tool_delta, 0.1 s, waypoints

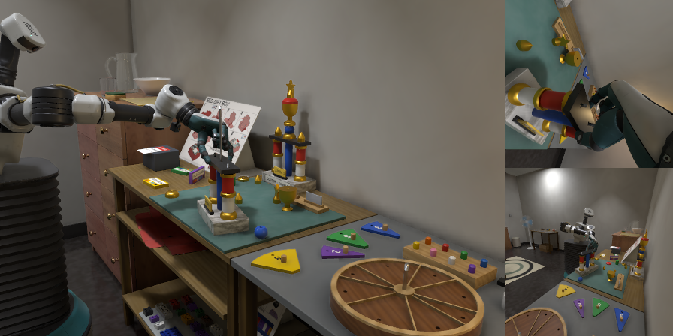R -91 305 1206, 23 72 -65, 94 1 34, 29, tips 16 16 124, 17 76 125, 6 45 63, -10 43 56, -22 42 51. Base. Camera 1210, 0 27 96, 100 0 0

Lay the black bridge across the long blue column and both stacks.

R501499501500500500487t500499500i500501500m500500500r500500500l501499501 B500500500
